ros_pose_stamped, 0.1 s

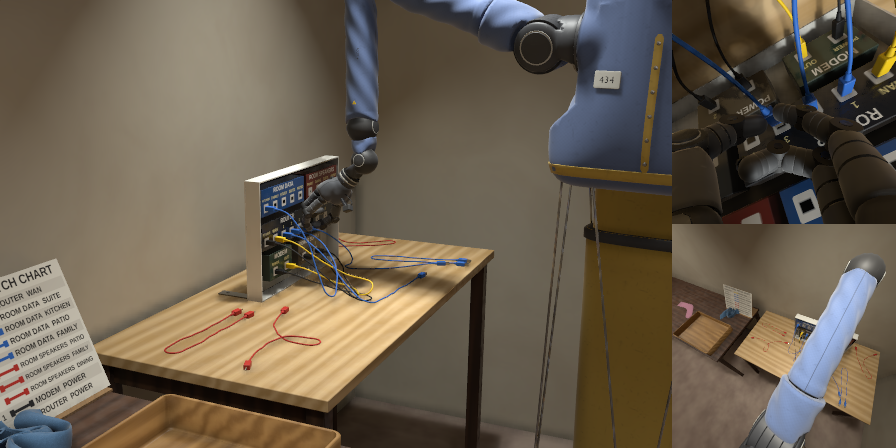R 207 -893 1001, 19 -64 -74, 89 -20 40, 0, tips 0 -30 165, 15 -3 168, -15 -25 119. Base. Camera 2126 532 1573, -80 -55 -23, -57 82 0
pose: {position: {x: 0.2069, y: -0.8935, z: 1.0006}, orientation: {x: 0.767, y: 0.532, z: -0.114, w: 0.340}}
gripper: {position: 0.0000}
thumb: {thumb_x: 0.0000, thumb_y: -0.0304, thumb_z: 0.1652}
index: {index_x: 0.0152, index_y: -0.0032, index_z: 0.1683}
middle: {middle_x: -0.0152, middle_y: -0.0254, middle_z: 0.1188}
base: {forward: 0.0000, left: 0.0000, turn_left: 0.000}

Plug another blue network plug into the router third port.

pose: {position: {x: 0.2079, y: -0.8976, z: 0.9999}, orientation: {x: 0.768, y: 0.529, z: -0.113, w: 0.343}}
thumb: {thumb_x: 0.0000, thumb_y: -0.0140, thumb_z: 0.1588}
index: {index_x: 0.0152, index_y: -0.0254, index_z: 0.1518}
middle: {middle_x: -0.0152, middle_y: -0.0254, middle_z: 0.1186}
